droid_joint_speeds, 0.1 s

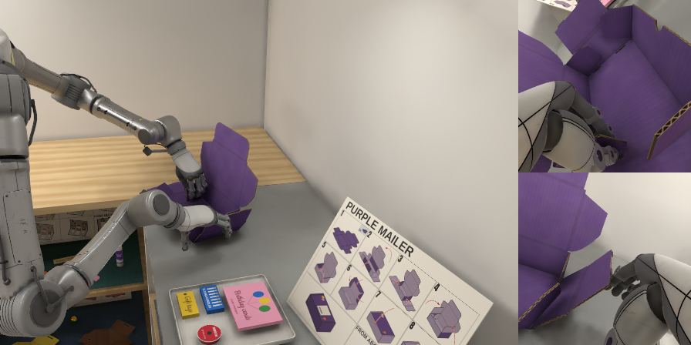R joints -7 28 -31 123 -9 -53 57, 505 -200 81, 28 27 -92, 96 -12 25, 99, tips 9 -6 134, 25 108 135, 6 109 135, -11 109 131. L joints 44 44 -68 98 60 -40 -21, 613 113 35, 17 5 -98, -21 98 1, 0, tips 17 -41 134, 24 -55 135, 6 -57 135, -11 -58 130. Torso joints 834. Base. Camera 5 -1250 817, 49 76 -43, 85 -52 3

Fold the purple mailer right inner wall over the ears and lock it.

[-0.03, -0.13, -0.04, 0.02, -0.22, -0.02, 0.02, 0.05, 0.000, 0.000, 0.000, 0.000, 0.000, 0.000, 0.000, 0.000, 0.000, 0.000, 0.000, 0.000, 0.22, -0.10, -0.06, -0.28, 0.67, -0.24, -0.33, 1.00, 0.000, 0.000, 0.000, 0.000, 0.000, 0.000, 0.000, 0.000, 0.000, 0.000, 0.000, 0.000, -0.009, 0.000, 0.000, 0.00]
